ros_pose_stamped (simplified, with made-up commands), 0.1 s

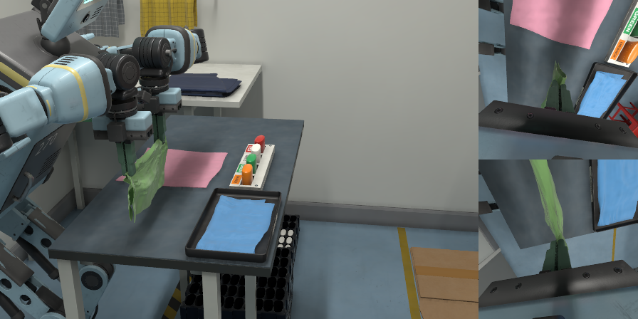R 405 -245 166, 3 0 -100, 100 0 3, 2. L 409 -46 162, 2 0 -100, 100 1 2, 2. Base. Camera 843 -1302 642, -17 91 -38, 98 18 -2
right_pose: {position: {x: 0.4052, y: -0.2447, z: 0.1661}, orientation: {x: 0.706, y: 0.708, z: 0.013, w: 0.011}}
right_gripper: {position: 0.0023}
left_pose: {position: {x: 0.4088, y: -0.0456, z: 0.1616}, orientation: {x: 0.702, y: 0.712, z: 0.008, w: 0.006}}
left_gripper: {position: 0.0020}
base: {forward: 0.0000, left: 0.0000, turn_left: 0.000}

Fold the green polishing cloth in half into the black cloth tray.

right_pose: {position: {x: 0.4313, y: -0.2464, z: 0.1684}, orientation: {x: 0.705, y: 0.708, z: 0.031, w: 0.031}}
right_gripper: {position: 0.0000}
left_pose: {position: {x: 0.4337, y: -0.0467, z: 0.1635}, orientation: {x: 0.702, y: 0.712, z: 0.026, w: 0.025}}
left_gripper: {position: 0.0009}
